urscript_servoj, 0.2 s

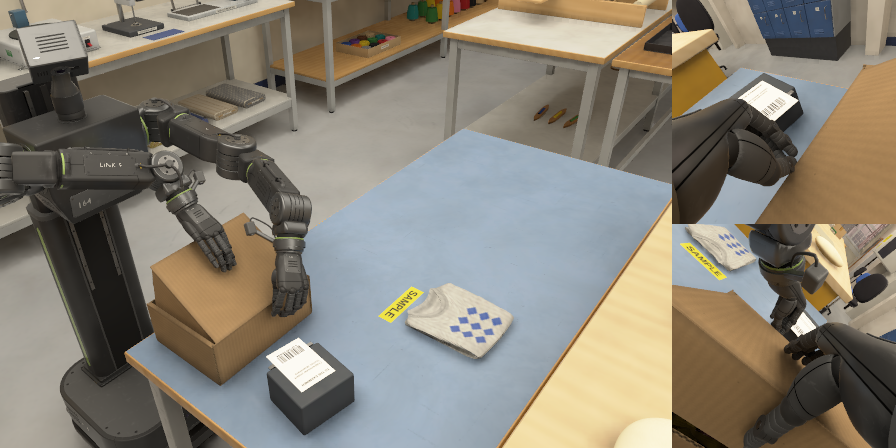R joints 121 18 -116 102 74 -64 89, 549 -8 170, 6 0 -100, 100 2 6, 81, tips 14 -11 103, 17 88 105, 3 90 106, -11 90 102, -24 88 86. L joints 85 6 -79 32 101 -56 -4, 704 6 98, -17 -30 -94, -87 49 0, 0, tips 12 -36 103, 18 -47 105, 3 -47 105, -11 -47 102, -23 -49 91. Torso joints 619. Base. Camera 1403 -579 882, -56 62 -55, 76 65 -4
servoj([2.1165, 0.3219, -2.0179, 1.7882, 1.2923, -1.1122, 1.5449]) # right
rq_move(0) # right
set_thumb([0.014, -0.011, 0.103]) # right
set_index([0.017, 0.088, 0.105]) # right
set_middle([0.003, 0.090, 0.106]) # right
set_ring([-0.011, 0.090, 0.102]) # right
set_little([-0.024, 0.088, 0.086]) # right
servoj([1.4901, 0.1043, -1.3820, 0.5523, 1.7707, -0.9771, -0.0766]) # left
rq_move(255) # left
set_thumb([0.012, -0.036, 0.103]) # left
set_index([0.018, -0.047, 0.105]) # left
set_middle([0.003, -0.047, 0.105]) # left
set_ring([-0.011, -0.047, 0.102]) # left
set_little([-0.023, -0.049, 0.091]) # left
set_torso([0.619])
set_base([0.000, 0.000, 0.0000])

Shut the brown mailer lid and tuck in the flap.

servoj([2.0986, 0.3148, -2.0271, 1.7623, 1.2784, -1.1030, 1.5441]) # right
rq_move(26) # right
set_thumb([0.014, 0.003, 0.106]) # right
set_index([0.017, 0.089, 0.104]) # right
set_middle([0.003, 0.089, 0.105]) # right
set_little([-0.023, 0.087, 0.086]) # right
servoj([1.4878, 0.0996, -1.3818, 0.5441, 1.7712, -0.9757, -0.0808]) # left
rq_move(212) # left
set_thumb([0.015, -0.021, 0.106]) # left
set_ring([-0.011, -0.048, 0.102]) # left
set_base([0.000, 0.000, 0.0001])
